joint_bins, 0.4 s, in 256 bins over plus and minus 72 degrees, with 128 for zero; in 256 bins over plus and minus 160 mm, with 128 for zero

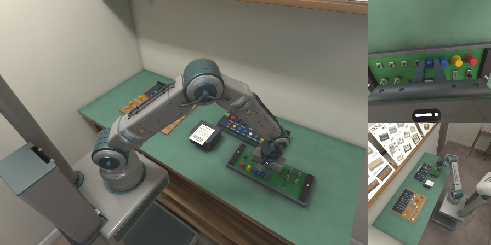R joints 51 47 0 94 0 39 -50, 414 -426 48, 0 0 -100, 1 100 0, 19. Torso joints 596. Base. Camera -137 -483 820, 56 46 -69, 59 -81 -6

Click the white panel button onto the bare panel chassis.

128 124 128 129 128 131 128 43 128 128 128 128
